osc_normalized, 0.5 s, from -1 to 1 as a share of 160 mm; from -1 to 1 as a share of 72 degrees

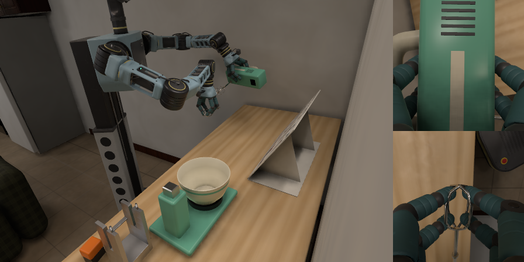R 421 -35 164, -3 -9 -100, -86 51 -1, 6, tips 19 -10 129, 19 12 130, -19 9 130, -19 -13 129. L 613 171 286, 56 -15 -82, -67 -67 -33, 64, tips 18 38 130, 19 -42 131, -19 -42 131, -19 38 131. Base. Camera 459 -1097 625, -8 88 -47, 100 5 -8

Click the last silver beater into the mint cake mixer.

[0.028, 0.377, 0.542, 0.143, -0.109, -0.084, 1.00, 0.000, 0.000, 0.000, 0.000, 0.000, 0.000, 0.000, 0.000, 0.000, 0.000, 0.000, 0.000, 0.000, 0.000, 0.000, 0.000, 0.000, 0.000, 0.12, 0.000, 0.000, 0.000, 0.000, 0.000, 0.000, 0.000, 0.000, 0.000, 0.000, 0.000, 0.000, 0.000, 0.000, 0.000]
